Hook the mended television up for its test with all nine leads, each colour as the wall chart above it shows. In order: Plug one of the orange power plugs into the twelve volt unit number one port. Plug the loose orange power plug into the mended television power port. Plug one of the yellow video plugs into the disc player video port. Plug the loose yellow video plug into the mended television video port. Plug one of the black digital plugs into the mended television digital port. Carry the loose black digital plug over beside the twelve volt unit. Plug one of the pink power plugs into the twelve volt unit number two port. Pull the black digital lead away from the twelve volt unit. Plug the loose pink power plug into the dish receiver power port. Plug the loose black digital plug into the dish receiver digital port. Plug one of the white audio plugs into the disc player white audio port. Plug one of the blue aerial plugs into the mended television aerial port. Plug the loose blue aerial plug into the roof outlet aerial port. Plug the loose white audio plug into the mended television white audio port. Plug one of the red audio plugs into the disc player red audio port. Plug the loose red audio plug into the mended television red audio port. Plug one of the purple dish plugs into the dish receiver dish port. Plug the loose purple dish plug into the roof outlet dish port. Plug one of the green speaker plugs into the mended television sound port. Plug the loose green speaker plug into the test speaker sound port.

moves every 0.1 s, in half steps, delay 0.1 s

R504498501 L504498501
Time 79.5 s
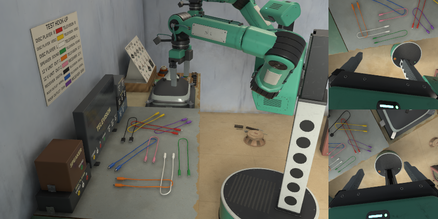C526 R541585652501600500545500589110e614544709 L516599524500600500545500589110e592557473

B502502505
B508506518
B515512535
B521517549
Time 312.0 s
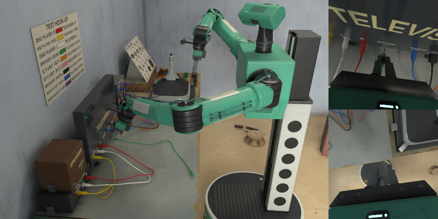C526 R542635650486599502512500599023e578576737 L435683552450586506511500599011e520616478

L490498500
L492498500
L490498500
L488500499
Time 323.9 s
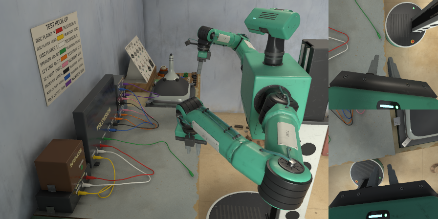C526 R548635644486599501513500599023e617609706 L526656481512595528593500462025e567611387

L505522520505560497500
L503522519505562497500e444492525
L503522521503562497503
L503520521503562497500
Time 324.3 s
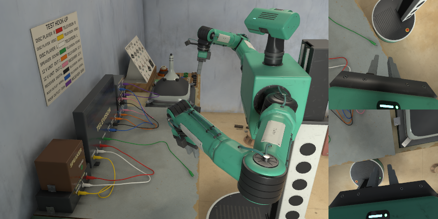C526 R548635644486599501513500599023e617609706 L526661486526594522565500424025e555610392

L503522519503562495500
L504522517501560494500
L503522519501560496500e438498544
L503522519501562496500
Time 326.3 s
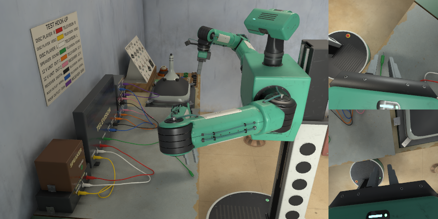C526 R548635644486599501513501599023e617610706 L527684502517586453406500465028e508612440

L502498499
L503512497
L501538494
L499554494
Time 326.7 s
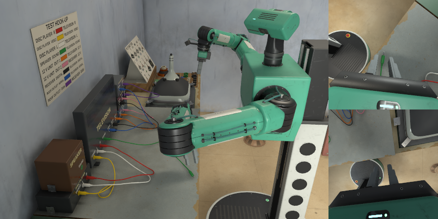C526 R548635644486599501513501599023e617610706 L527684502518587453406500465028e508612439

L499554496
L500544498
L502528499
L500514498
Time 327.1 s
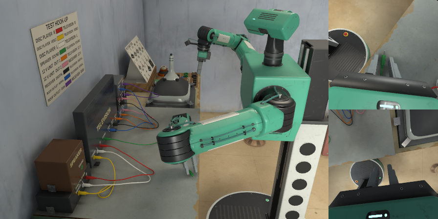C526 R548635644487599501513501599023e617610706 L526696502518586453406500465028e508619440

hold
L500504498500498500473
hold
hold
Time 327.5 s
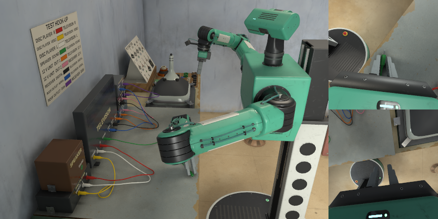C526 R548635644486599501513501599023e617610706 L526697502518586453407500464011e508620440

hold
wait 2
L500476498500496500500
L497448497500490500500
Re500498500 L489434495502470500500e513460472
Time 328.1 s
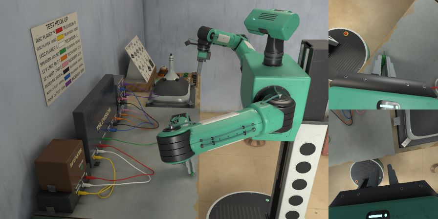C526 R547636644487599501513501599023e617610706 L526694502519586453407500462010e508619440

L483432494500450500500
L479434493500440500500
L477438492500438500500
L473440491500438500500e527474459
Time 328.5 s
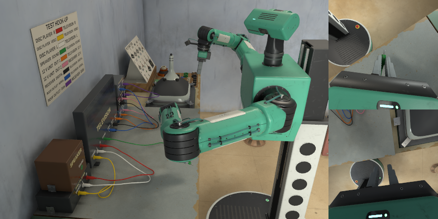C526 R548635644486599501513501599023e617610706 L522679501534587464428500431010e512612432

L469442492500438500500e529472458
L465446491500438500500e531478458
L463448491500438500500e530486460
L459448490500438500500e530484462
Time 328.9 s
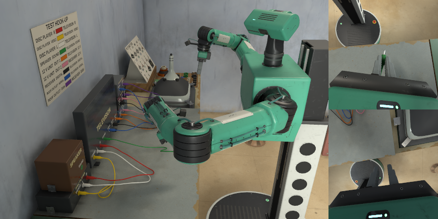C526 R548636644486599501513501599023e617610706 L514667499547587484468500405010e519606423

L458454488500438500500e529488466
L455458489500438500500e528490470
L451460488500438502500e528490472
L448462487498438501500e525492475
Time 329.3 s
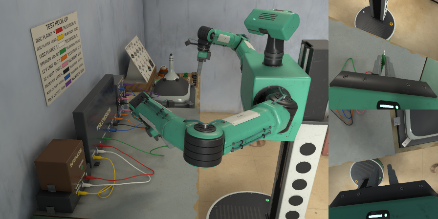C526 R548635644486599501513501599023e617610706 L504657497549587508516500401010e525603415

L446466487500438500500e524490477
L444472486500438500500
L442474486500436502500
L441478488500438502500
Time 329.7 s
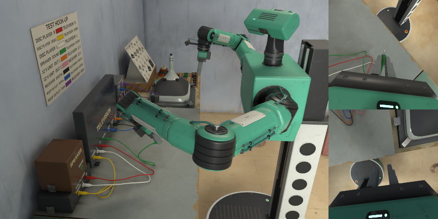C526 R548635644486599501513501599023e617609706 L492650494540587529560499420010e531601409

L439482487500438500500e518498484
L438488485500438500500e515494487
L438492485500438502500e515496487
L437496487500436502500e513496491
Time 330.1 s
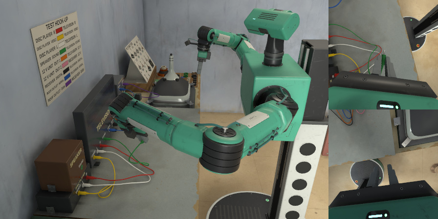C526 R548635644487599501513501599023e617609706 L478647491522587545590499457010e535601406

L437500487500438502500e507494496
L437504487500438502500
L440508485500438500500
L440514485500436500500
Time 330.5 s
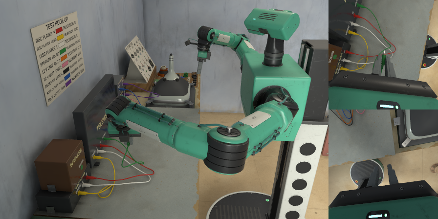C526 R548635644486599501513501599023e617609706 L463648488498587549600500504010e538600404

L439518487500436502500
L443524488500438502500e491486510
L445528489500438500500
L447530491500436500500
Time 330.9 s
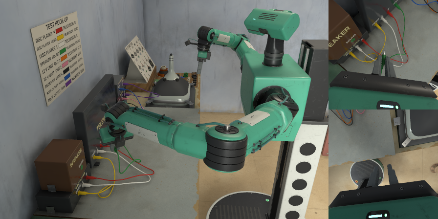C526 R548635644487599501513500599023e617609706 L450653485476587543587500550010e537599405

L449536491498436500500
L453540490498438501500
L457544491500438502500e470488532
L461548492500436500500e463486540
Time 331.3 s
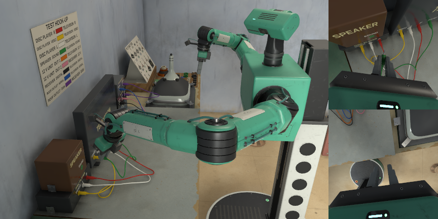C526 R548635644486599501513500599023e617609706 L438661483459587526554500584010e532597409

L465546493500440500500
L474540498500452500500
L484528498500464500500
L494512499500480502500
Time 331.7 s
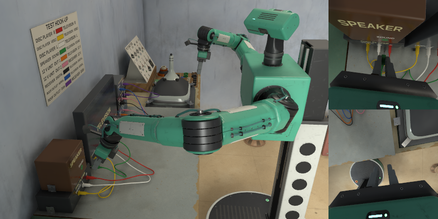C526 R547635644487599501513501599023e617609706 L431671482452587508516500599010e525596418

L500502498
hold
hold
L489498503502500499500
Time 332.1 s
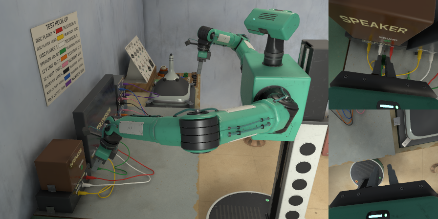C526 R548635644486599501513501599023e617609706 L430672481451587505511501599010e523596419

L476498506
L476498506
L483496504
L487496501
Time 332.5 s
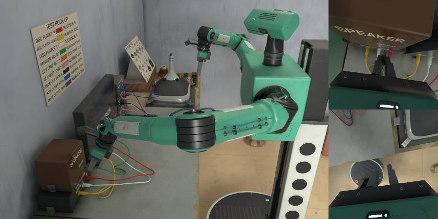C526 R547635644487599501513501599023e617609706 L426672483452587506511500599010e521597422

L489498501
L489498501
L490498500e493498511
L494498501e493496511
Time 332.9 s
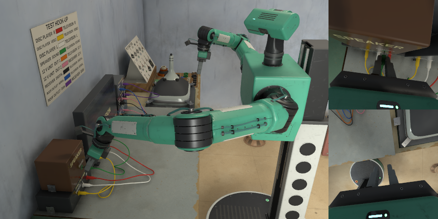C526 R548635644486599501513501599023e617609706 L423672483452588506511500599010e519597424

L498498500
hold
hold
L494498501
L489498501
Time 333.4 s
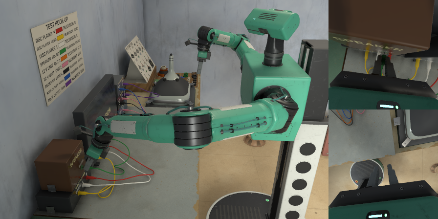C526 R548635644486599501513501599023e617609706 L422672483452587505511500599010e519597425

L487498501
L485498502
L487498501
hold
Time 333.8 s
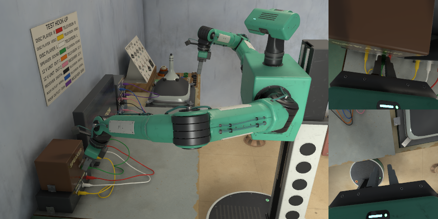C526 R548635644486599501513501599023e617609706 L421672483452588505511500599010e517597426

L498498500
L502498499
L504498499
hold
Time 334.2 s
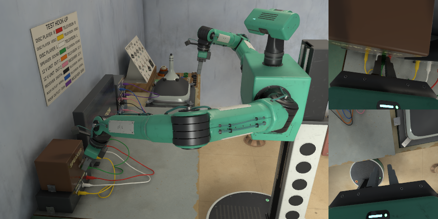C526 R547635644487599501513501599023e617609706 L421672483452588505511500599010e518597426

hold
L502498500500502500512
hold
hold
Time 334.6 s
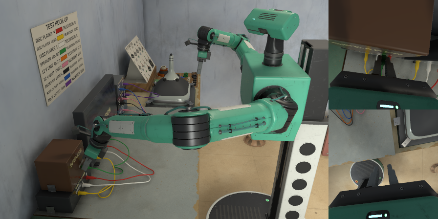C526 R548635644486599501513501599023e617609706 L421672483452587506511500599014e518597426

hold
L511488497
L524468496
L546452491500500498500
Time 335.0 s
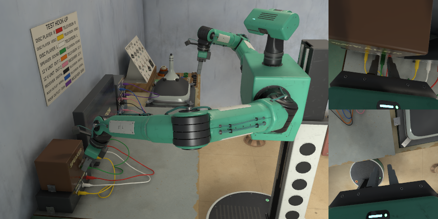C526 R547635644487599501513501599023e617609706 L421671483452587506511500599022e518597425

L572450483499500494500e539472460
L588452478500500492500e546470456
L594456478499500489500
L596460478499500489500
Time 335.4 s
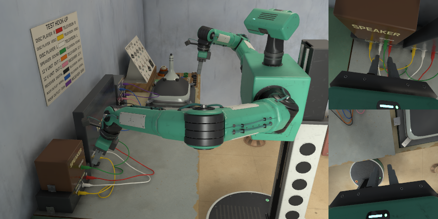C526 R548635644486599501513501599023e617609706 L435661480455589506511499599022e527591416

L596462476499500489500
L597466474499500487500e554492458
L599468475499500487500e555492460
L600468477499500487500
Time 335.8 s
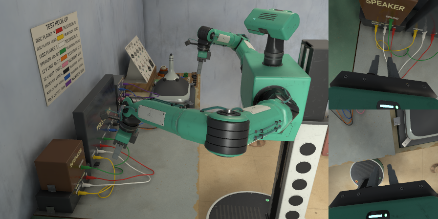C526 R548635644487599501513501599023e617609706 L456653476462592505511499599022e540589406

L598468477499500489500
L599470475499500489500
L601470475499500487500
L601470475497500487500e555514468
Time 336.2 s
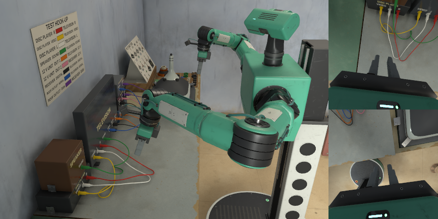C526 R548635644487599501513501599023e617609706 L478646471469595504512499599022e553592396

L601472475497500487500e555518470
L601472475499500487500e554528472
L601472475499500489500e554534474
L601472475499500489500e551538478
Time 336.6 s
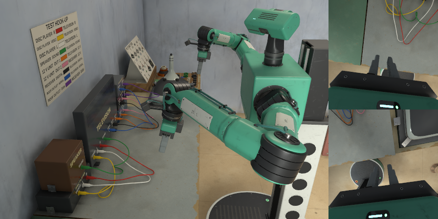C526 R548635644487599501513501599023e617609706 L500640466477597503512499599022e566597389

L599474475499500487500e548540481
L586476478499500489500
L565480485498500491500
L541488492
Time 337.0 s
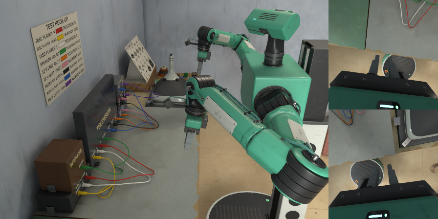C526 R548635644487599501513501599023e617609706 L520635461484599503512499599022e577606385

L517494496
hold
hold
hold
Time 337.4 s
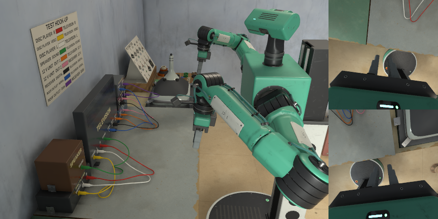C526 R548635644487599501513501599023e617609706 L525633460486599502512500599022e579608384

hold
hold
hold
hold
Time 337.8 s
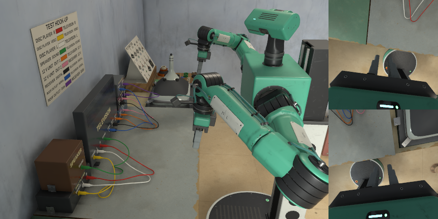C526 R548635644487599501513500599023e617609706 L525633460486599502512500599022e579608384

hold
hold
hold
